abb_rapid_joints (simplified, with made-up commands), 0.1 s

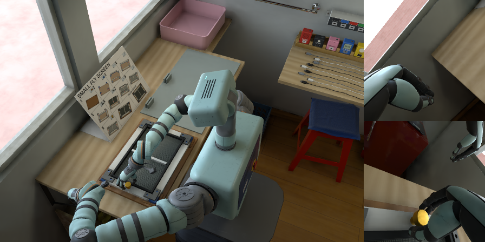R joints 59 26 -73 102 55 -68 57, 404 68 59, 0 -1 -100, 60 80 0, 34, tips 13 16 105, 18 62 106, 3 62 106. L joints 81 71 -98 113 48 -57 105, 518 251 126, 9 0 -100, -100 1 -9, 0, tips 12 -35 104, 18 -42 105, 4 -41 105. Torso joints 289. Base. Camera -140 699 1384, 28 -60 -75, -91 -42 0
T_ROB_R: MoveAbsJ [59.4,26.1,-73.3,102.4,55.1,-68.4,57.4], v10, fine, tool0;
T_ROB_R: g_MoveTo 33.7;
T_ROB_R: Set_thumb [13.1,16.1,104.7];
T_ROB_R: Set_index [17.7,62.4,105.6];
T_ROB_R: Set_middle [3.1,62.5,105.5];
T_ROB_L: MoveAbsJ [80.7,71.3,-98.0,113.1,48.4,-56.6,104.8], v10, fine, tool0;
T_ROB_L: g_MoveTo 0.0;
T_ROB_L: Set_thumb [12.0,-34.9,103.7];
T_ROB_L: Set_index [18.1,-42.2,105.1];
T_ROB_L: Set_middle [4.0,-40.9,105.2];
Set_torso [288.7];
Set_base [0.0,0.0,0.0];

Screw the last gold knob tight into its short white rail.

T_ROB_R: MoveAbsJ [65.4,28.7,-77.3,96.7,73.2,-52.8,23.1], v300, fine, tool0;
T_ROB_R: g_MoveTo 34.2;
T_ROB_R: Set_thumb [13.2,15.8,104.7];
T_ROB_R: Set_index [17.6,61.8,105.6];
T_ROB_R: Set_middle [3.1,62.7,105.7];
T_ROB_L: Set_thumb [13.0,-38.8,102.8];
T_ROB_L: Set_index [18.1,-39.3,104.2];
T_ROB_L: Set_middle [4.0,-39.9,104.8];
Set_base [0.0,0.1,0.0];
